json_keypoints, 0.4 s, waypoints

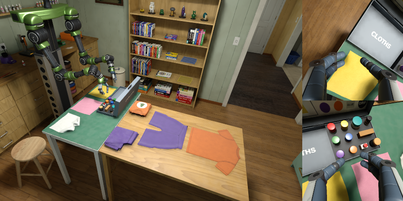R 624 -139 928, 36 -29 -88, -24 -95 21, 36, tips 0 -27 146, 12 26 147, -12 26 147. L 583 129 914, 22 1 -97, 48 -87 10, 36, tips 0 27 146, 12 -26 147, -12 -26 147. Base. Camera 1468 -1369 1895, -24 78 -58, 94 33 6
{"right": {"points": [580.4, -104.5, 1034.4, 631.0, -112.6, 922.3, 617.4, -166.0, 934.2], "thumb": [0.0, -27.4, 145.5], "index": [11.5, 26.1, 146.8], "middle": [-11.5, 26.1, 146.8]}, "left": {"points": [556.3, 128.0, 1031.0, 596.7, 104.7, 916.9, 569.9, 153.4, 911.2], "thumb": [0.0, 27.0, 145.5], "index": [11.5, -25.9, 146.5], "middle": [-11.5, -26.1, 146.9]}, "base": [0.0, 0.0, 0.000]}

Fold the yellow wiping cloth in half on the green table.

{"right": {"points": [572.9, -67.8, 1006.3, 594.1, -50.5, 886.0, 564.6, -98.6, 887.2], "thumb": [0.0, -27.0, 146.2], "index": [11.5, 26.4, 146.9], "middle": [-11.5, 26.4, 146.9]}, "left": {"points": [571.2, 102.2, 1006.5, 592.0, 80.1, 887.0, 558.3, 125.3, 886.1], "thumb": [0.0, 27.9, 146.0], "index": [11.5, -26.0, 146.4], "middle": [-11.5, -26.6, 147.0]}}
